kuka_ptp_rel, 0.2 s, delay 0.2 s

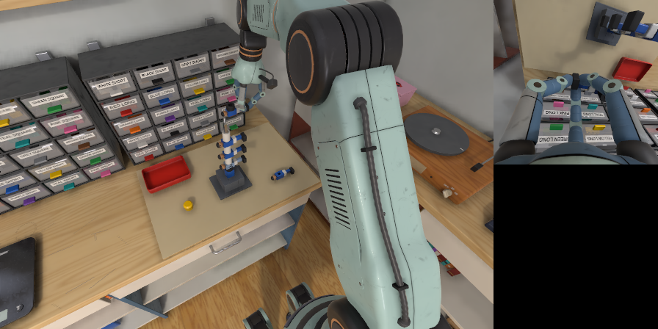R joints 12 32 66 8 74 -88, 570 -100 237, 0 10 -100, 29 95 10, 10, tips 0 -13 145, 12 6 146, -11 7 146. Torso joints 232. Base. Head -28 52. Camera 41 175 693, 55 -29 -78, -47 -88 0

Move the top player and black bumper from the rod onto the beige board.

PTP_REL {A1 0.37, A2 5.48, A3 -3.31, A4 0.18, A5 -2.09, A6 -0.71}
GRIP(0.0)
